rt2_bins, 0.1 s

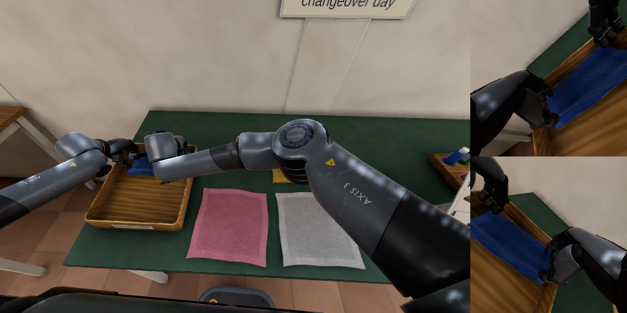R 556 258 85, 5 1 -100, 99 16 5, 37, tips 17 20 124, 26 74 125, 6 74 125, -15 74 121. L 549 437 68, 5 0 -100, -100 1 -5, 38, tips 17 -19 124, 26 -74 125, 6 -75 125, -15 -75 121. Base. Head 4 50. Camera 127 6 629, 64 5 -77, 7 -100 0

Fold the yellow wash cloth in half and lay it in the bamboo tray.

0 126 128 128 128 128 128 144 128 130 128 127 126 128 128 126 128 129 126 128 127 128 128 128 128 128 138 128 125 128 127 130 128 128 131 128 129 131 128 128 128 128 128 128
